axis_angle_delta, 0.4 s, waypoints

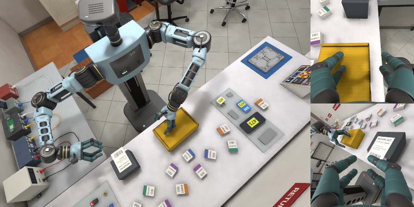R 388 -398 168, 38 78 -50, 48 -63 -61, 23, tips 18 -19 131, 19 19 131, -19 19 131, -19 -19 132. L 468 -58 94, 5 -62 -78, -100 -3 -5, 83, tips 19 50 131, 19 -49 131, -19 -49 131, -19 50 131. Base. Camera 741 -168 962, -42 17 -89, 59 79 -13

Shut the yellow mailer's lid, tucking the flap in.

right position: -0.4 0.6 -1.4; rotation: 0.68 0.64 -0.36 10.2; gripper: 2.3; thumb: 0.0 0.0 0.0; index: 0.0 0.0 0.0; middle: 0.0 0.0 0.0; ring: 0.0 0.0 0.0
left position: 1.1 0.8 2.8; rotation: -0.12 0.99 0.04 0.7; gripper: 5.7; thumb: 0.0 -1.4 0.0; index: 0.0 1.4 0.0; middle: 0.0 1.1 0.0; ring: 0.0 -1.4 0.0
base: 0.0 0.0 0.0
